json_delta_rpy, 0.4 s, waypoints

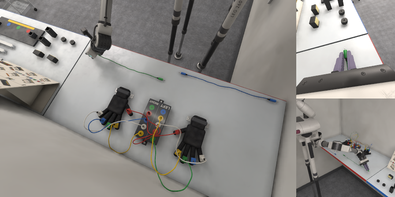R 637 -462 890, 4 -72 -70, -100 -7 1, 11. Base. Camera 873 119 1534, -21 -21 -95, -50 86 -7

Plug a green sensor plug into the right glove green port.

{"arm": {"position": {"x": 29.6, "y": 28.7, "z": 60.0}, "rotation": {"roll": 14.1, "pitch": 0.8, "yaw": -10.8}, "grip": 0.00}, "base": {"forward": 0.3, "left": -0.3, "turn_left": 0.0}}
